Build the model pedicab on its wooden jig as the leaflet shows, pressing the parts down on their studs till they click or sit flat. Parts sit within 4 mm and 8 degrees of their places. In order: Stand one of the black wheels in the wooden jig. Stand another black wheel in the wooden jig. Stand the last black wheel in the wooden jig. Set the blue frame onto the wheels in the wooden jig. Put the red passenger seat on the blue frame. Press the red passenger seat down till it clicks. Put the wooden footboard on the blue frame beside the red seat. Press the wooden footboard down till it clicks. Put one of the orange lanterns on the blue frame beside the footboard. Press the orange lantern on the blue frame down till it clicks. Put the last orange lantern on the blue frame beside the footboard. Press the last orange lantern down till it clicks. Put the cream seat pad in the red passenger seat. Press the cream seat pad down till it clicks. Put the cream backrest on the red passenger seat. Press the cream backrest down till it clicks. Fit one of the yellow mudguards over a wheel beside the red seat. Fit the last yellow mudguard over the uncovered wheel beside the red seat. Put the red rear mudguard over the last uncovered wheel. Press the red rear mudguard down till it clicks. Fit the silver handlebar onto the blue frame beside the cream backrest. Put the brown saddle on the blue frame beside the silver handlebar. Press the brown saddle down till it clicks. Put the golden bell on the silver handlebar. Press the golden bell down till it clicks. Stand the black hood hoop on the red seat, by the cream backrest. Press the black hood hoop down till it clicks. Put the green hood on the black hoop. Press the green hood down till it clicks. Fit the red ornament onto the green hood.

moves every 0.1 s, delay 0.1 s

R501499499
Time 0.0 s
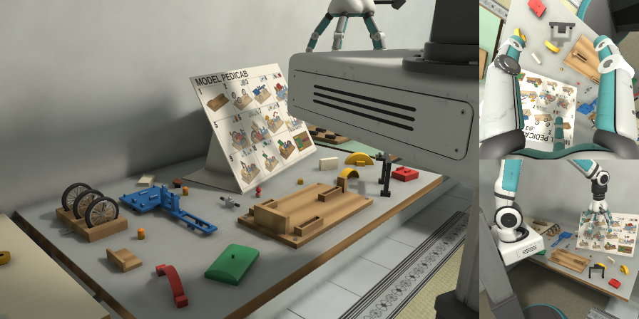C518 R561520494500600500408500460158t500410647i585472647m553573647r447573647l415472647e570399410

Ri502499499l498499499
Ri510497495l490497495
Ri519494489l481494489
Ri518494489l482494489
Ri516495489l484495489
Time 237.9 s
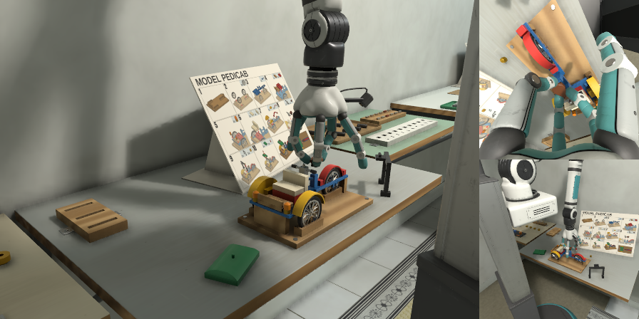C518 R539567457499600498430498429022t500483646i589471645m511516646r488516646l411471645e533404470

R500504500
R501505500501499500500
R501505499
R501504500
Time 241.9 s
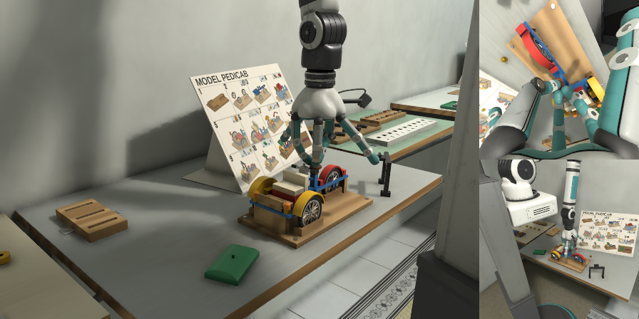C518 R539568457500600500429500429006t500490646i612464629m507509647r493509647l387463629e531404469

R501514500
R501520500t500499501m499501501
R501520500m500503502r500503502
R501520500t500497502m500503502r500503502l501500501
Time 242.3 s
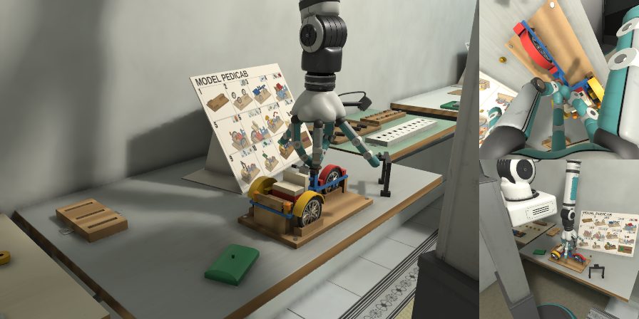C518 R539569456500600500429500429000t500493644i613463629m506505644r494505644l387463629e530406469

Rt500502499i497501503m497500499r503500499l504502504
Rt500507496i494502505m495496497r505496497l506502505
Rt500511493i493502506m492492494r508492494l506502505
R501518500t500515491i494502505m490489492r511489492l506502505
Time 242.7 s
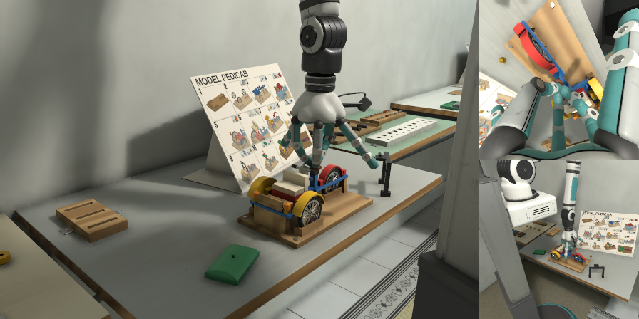C518 R539569456500600500429500429000t500495642i609464632m505504642r494504642l391465633e530406469

Rt500519486i494502505m487486488r513486488l506502505
Rt500520485i494502505m486485487r514485487l506502505
Ri494502504l506502504
Rt500520485i495502504r514485487l506502504
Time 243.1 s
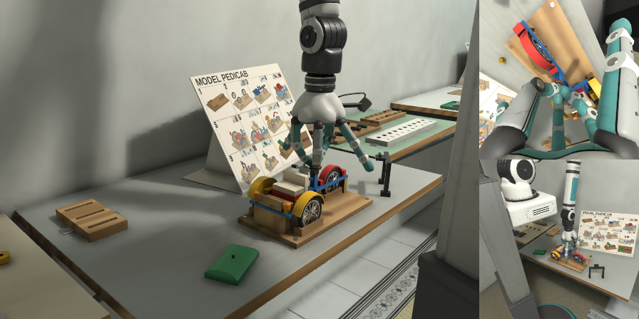C518 R539570456500600500429500429000t500495641i603466638m505504642r495504642l398467638e530407469

Rt500521484m486484486r515484486
Rt500522483i497501502m485484485r515484485l505502503
Ri500500499
Ri501500499
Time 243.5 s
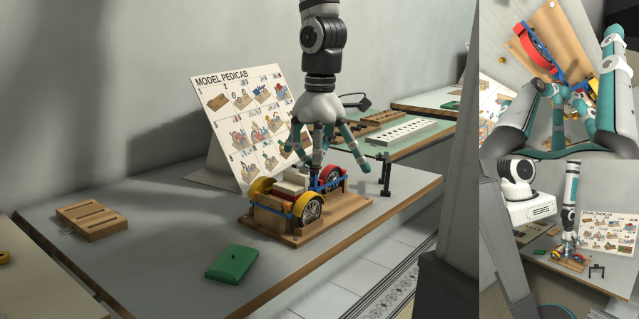C518 R539570456500600500429500429000t500496641i598468641m505504642r495503642l404469642e530407469

Ri499500501m485483485l503501501
Ri495502503r515483485l503501501
Ri496501502l503501501
Ri500500499l503501501
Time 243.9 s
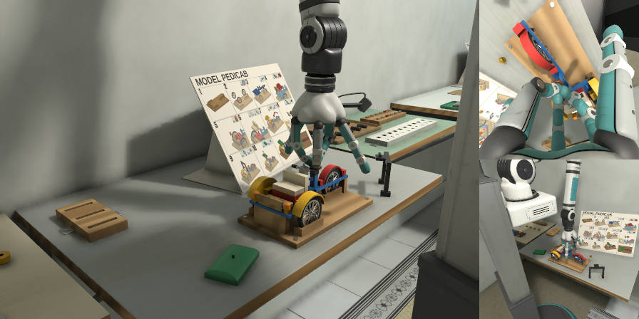C518 R539570456500600500429500429000t500496641i595469643m505504642r494503642l408470644e530407469

Ri499500500
Ri497501502
Ri495502503
hold
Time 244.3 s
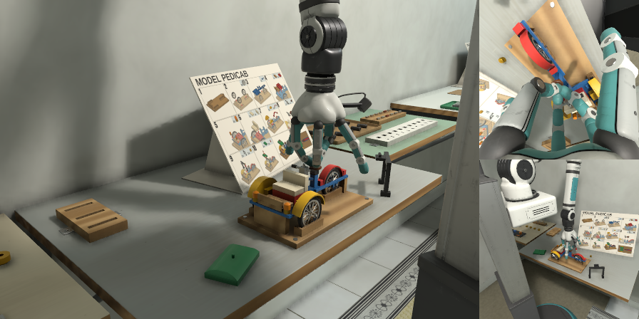C518 R539570456500600500429500429000t500496641i594469643m505504642r494503642l411471645e530407469

Ri499501500
Ri499500500
Ri499500500
Ri498500501r515484485
hold
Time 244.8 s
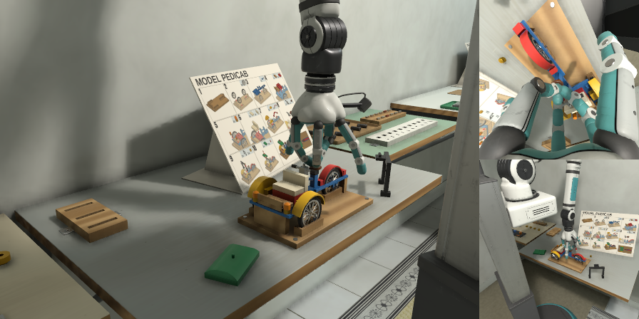C518 R539570456500600500429500429000t500496641i590471645m505504642r494503642l411471645e530407469

hold
hold
hold
hold
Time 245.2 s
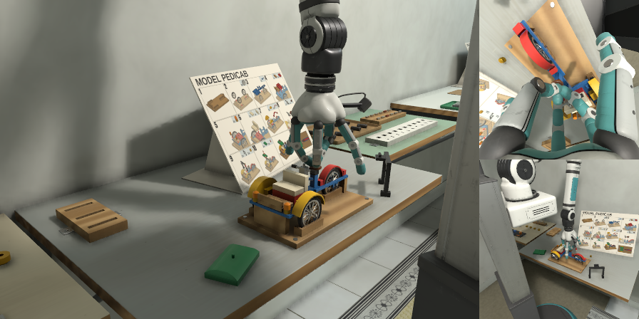C518 R539570456500600500429500429000t500496641i589471645m505504642r494503642l411471645e530407469

hold
R501504500
R501492500t500516488i505499497m489488490r512488490l496498498
R501485500t500501497i513496492m497500498r503500498l486495492
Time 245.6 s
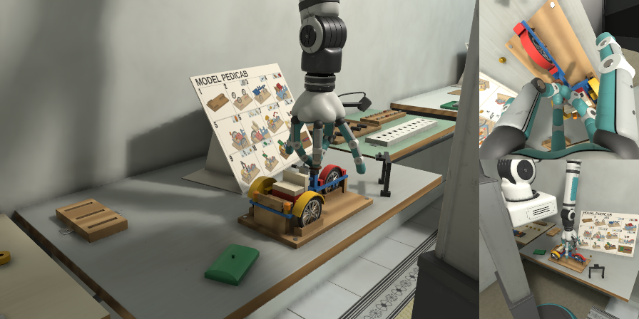C518 R539569456500600500429500429000t500495642i589471645m506504643r494504643l411471645e530406469

R502480499t500487503i519494488m505511502r495511502l478493486
R502478498t500485504i516495489m506513503r494513503l484495489
R502476501500503500500i511496491l489497491
R501478510500514500500i507498494l496499496
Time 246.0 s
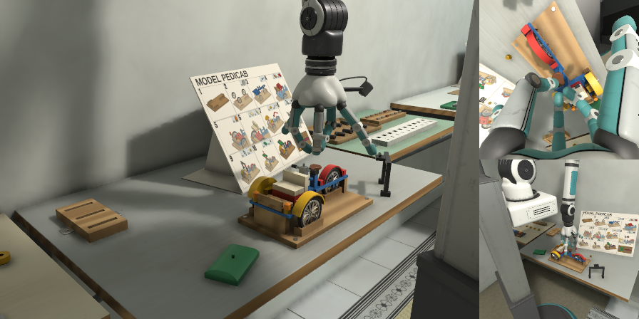C518 R539560456500600500429500430018t500483645i607465634m510513645r490513645l391465633e532398466

R501482520500525500500l498499498
R501493529500532500500
R501504533500534500500
R500511533500533500500l496499496
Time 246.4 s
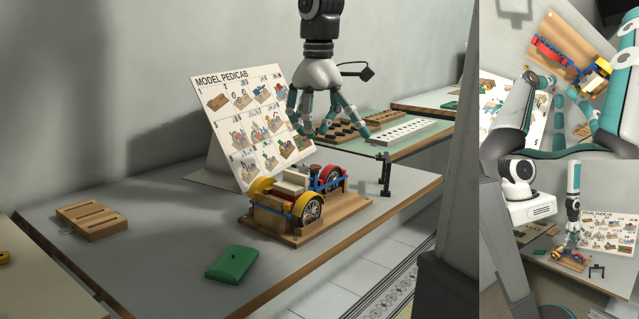C518 R539555466500600500407500462025t500480646i613464629m512517646r488517646l392465633e538390465

R500514533500533500500
R501516531500534500500
R501517530500534501500l498499498
R501520528501533501500
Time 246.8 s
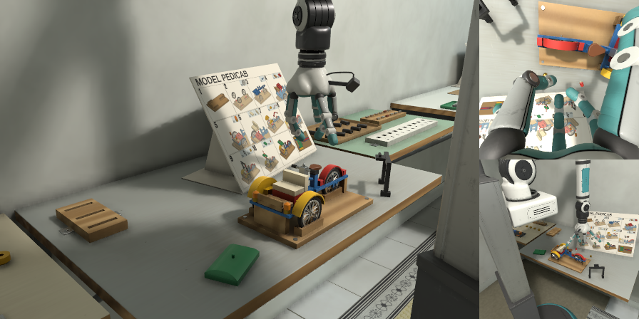C518 R538561481500600499401500512025t500480646i613464629m512517646r488517646l392465633e542396471

R501523526501533500500
R501526523500533500500
R500528519500533499500l496499496
R501530513501532499500
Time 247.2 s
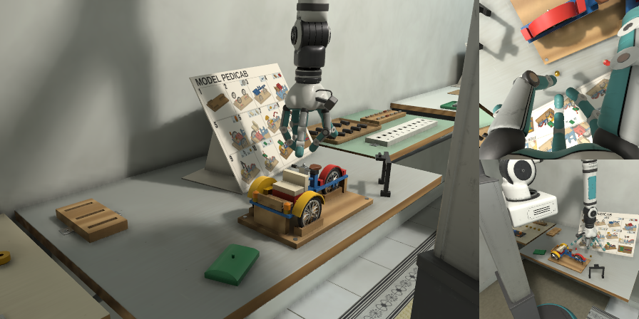C518 R538572492499600499419500559025t500480646i613464629m512517646r488517646l392465634e545407477

R501530508501530499500
R501526504500522500500l494498494
R501520501500512500500
R501511500501505500500
